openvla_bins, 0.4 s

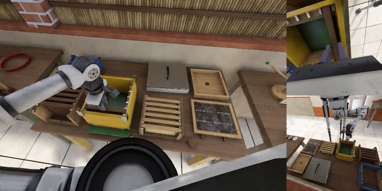R -182 44 588, -1 58 82, -13 81 -57, 25. Base. Head -15 54. Camera 709, 0 -58 -81

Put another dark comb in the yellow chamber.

82 105 111 128 128 128 57 128 128 128 128 128
